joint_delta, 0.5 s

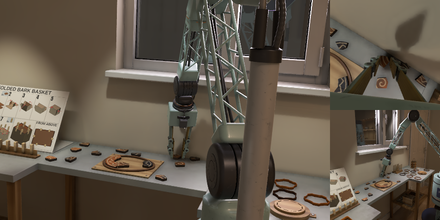R joints 63 35 116 -4 11 6, 381 -701 35, 13 -28 -95, -91 -41 0, 39. Torso joints 17. Base. Camera -64 946 586, 29 -93 -21, -95 -31 5

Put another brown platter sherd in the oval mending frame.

R449480467392600816496 B500500500
